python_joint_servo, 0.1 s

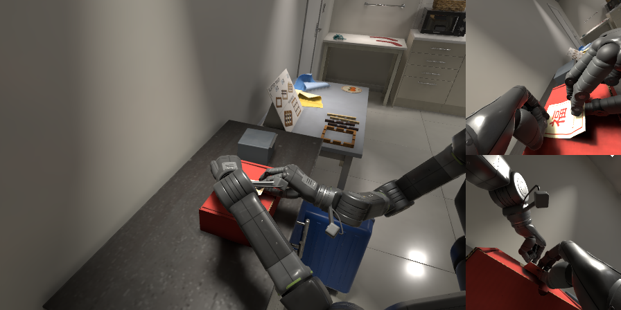R joints 27 9 -54 110 -57 -64 66, 522 0 94, 88 -1 -47, 47 -2 88, 0, tips 14 43 124, 23 54 125, 6 54 125, -10 43 55, -22 42 51. L joints 60 20 -44 74 80 -51 -31, 613 2 85, 24 -41 -88, -44 76 -48, 0, tips 21 -44 80, 17 -48 125, 7 -44 75, -10 -40 66, -22 -39 60. Torso joints 379. Base. Camera 368 601 587, 31 -78 -54, -92 -38 2
right.servo_j([0.473, 0.157, -0.944, 1.917, -0.997, -1.112, 1.152])
right.gripper.move(0.000)
right.move_thumb(0.014, 0.043, 0.124)
right.move_index(0.023, 0.054, 0.125)
right.move_middle(0.006, 0.054, 0.125)
right.move_ring(-0.010, 0.043, 0.055)
right.move_little(-0.022, 0.042, 0.051)
left.servo_j([1.042, 0.343, -0.768, 1.288, 1.402, -0.895, -0.543])
left.gripper.move(0.000)
left.move_thumb(0.021, -0.044, 0.080)
left.move_index(0.017, -0.048, 0.125)
left.move_middle(0.007, -0.044, 0.075)
left.move_ring(-0.010, -0.040, 0.066)
left.move_little(-0.022, -0.039, 0.060)
torso.move(0.379)
base.move(0.000, 0.000, 0.000)

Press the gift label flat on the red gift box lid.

right.servo_j([0.478, 0.153, -0.942, 1.919, -0.989, -1.114, 1.144])
right.move_thumb(0.014, 0.042, 0.124)
right.move_index(0.023, 0.055, 0.125)
right.move_middle(0.006, 0.055, 0.125)
right.move_ring(-0.010, 0.042, 0.056)
left.servo_j([1.026, 0.355, -0.773, 1.320, 1.387, -0.893, -0.520])
left.move_ring(-0.010, -0.041, 0.067)
left.move_little(-0.022, -0.039, 0.059)
